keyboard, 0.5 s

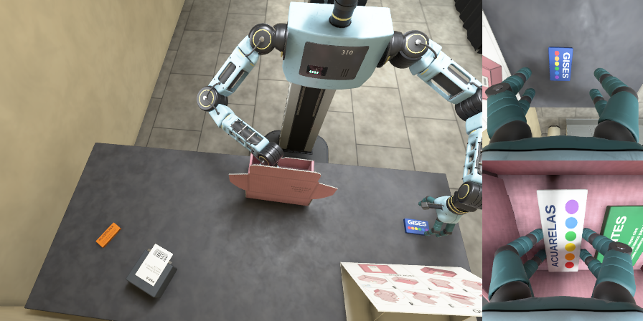R 80 1036 457, 0 100 0, 99 0 -14, 50, tips 18 -33 130, 19 33 131, -19 34 131, -19 -33 131. L 634 955 273, 0 100 0, 12 0 99, 90, tips 19 53 131, 19 -53 131, -19 -54 131, -19 53 131. Base. Camera 1807, -2 88 47, 100 3 0

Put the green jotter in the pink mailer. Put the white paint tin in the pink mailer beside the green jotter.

R> a1 f1 x15 thumb 0 -2 1 index 0 2 1 middle 0 3 1 ring 0 -3 1 L> d1 f9 s1 x5 thumb 0 -6 0 index 0 6 0 middle 0 6 0 ring 0 -5 0
